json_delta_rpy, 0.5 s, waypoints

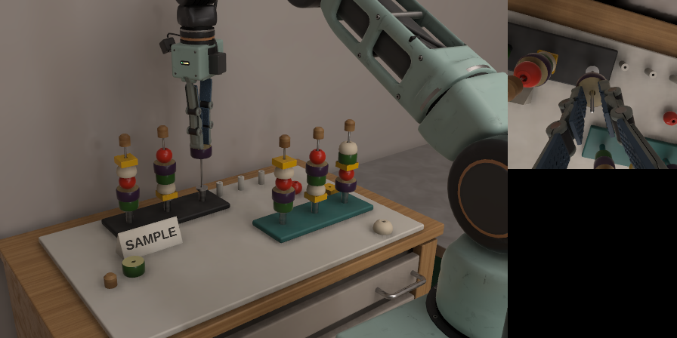R 696 1 164, 1 0 -100, 55 -83 1, 19. Base. Camera -242 476 517, 78 -50 -37, -54 -84 0

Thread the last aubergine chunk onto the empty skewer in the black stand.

{"arm": {"position": {"x": 3.3, "y": -0.1, "z": -72.1}, "rotation": {"roll": 0.1, "pitch": 0.2, "yaw": 0.0}}, "base": {"forward": -0.2, "left": -0.2, "turn_left": 0.0}}
